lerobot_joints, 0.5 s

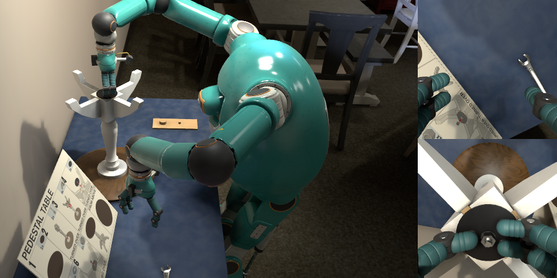R joints 113 50 -82 91 105 -88 -40, 496 -93 351, 1 -1 -100, -25 97 -1, 18, tips 0 -18 130, 12 17 131, -12 17 130. L joints 86 87 -91 127 83 -66 23, 362 302 173, 1 0 -100, -80 60 0, 82, tips 0 50 145, 12 -49 147, -12 -49 147. Torso joints 462. Base. Camera 277 1201 1059, -8 -82 -56, -100 5 7
{"right_j1.pos": 112.8, "right_j2.pos": 50.5, "right_j3.pos": -82.1, "right_j4.pos": 91.3, "right_j5.pos": 105.1, "right_j6.pos": -88.1, "right_j7.pos": -40.1, "right_grip.pos": 14, "right_thumb_x.pos": 0.0, "right_thumb_y.pos": -18.0, "right_thumb_z.pos": 129.7, "right_index_x.pos": 11.5, "right_index_y.pos": 17.0, "right_index_z.pos": 130.6, "right_middle_x.pos": -11.5, "right_middle_y.pos": 17.1, "right_middle_z.pos": 130.3, "left_j1.pos": 86.4, "left_j2.pos": 87.1, "left_j3.pos": -91.0, "left_j4.pos": 127.0, "left_j5.pos": 83.3, "left_j6.pos": -65.5, "left_j7.pos": 23.4, "left_grip.pos": 65, "left_thumb_x.pos": 0.0, "left_thumb_y.pos": 50.2, "left_thumb_z.pos": 145.2, "left_index_x.pos": 11.5, "left_index_y.pos": -48.8, "left_index_z.pos": 146.6, "left_middle_x.pos": -11.5, "left_middle_y.pos": -48.9, "left_middle_z.pos": 146.8, "t1.pos": 461.8, "forward.pos": 0.0, "left.pos": 0.0, "turn_left.pos": 0.0}

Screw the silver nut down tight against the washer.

{"right_j1.pos": 109.7, "right_j2.pos": 50.3, "right_j3.pos": -77.1, "right_j4.pos": 90.6, "right_j5.pos": 102.4, "right_j6.pos": -91.4, "right_j7.pos": -106.9, "right_grip.pos": 14, "right_thumb_x.pos": 0.0, "right_thumb_y.pos": -17.9, "right_thumb_z.pos": 129.4, "right_index_x.pos": 11.5, "right_index_y.pos": 16.3, "right_index_z.pos": 130.5, "right_middle_x.pos": -11.5, "right_middle_y.pos": 17.2, "right_middle_z.pos": 130.3, "left_j1.pos": 86.6, "left_j2.pos": 87.4, "left_j3.pos": -90.9, "left_j4.pos": 127.1, "left_j5.pos": 83.4, "left_j6.pos": -65.6, "left_j7.pos": 23.4, "left_grip.pos": 65, "left_thumb_x.pos": 0.0, "left_thumb_y.pos": 49.9, "left_thumb_z.pos": 145.2, "left_index_x.pos": 11.5, "left_index_y.pos": -49.3, "left_index_z.pos": 146.6, "left_middle_x.pos": -11.5, "left_middle_y.pos": -49.0, "left_middle_z.pos": 146.8, "t1.pos": 460.8, "forward.pos": 0.2, "left.pos": -0.1, "turn_left.pos": 0.0}
